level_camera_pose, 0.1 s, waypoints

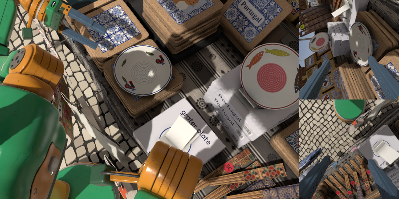R 28 527 48, 0 100 0, 20 0 98, 80. L -124 639 456, 87 40 -29, -39 91 12, 80. Camera 1600, 2 92 40, 100 -2 0
R507632262500600500520500598080 L469660364587540471461591512080

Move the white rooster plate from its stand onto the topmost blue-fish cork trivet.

done
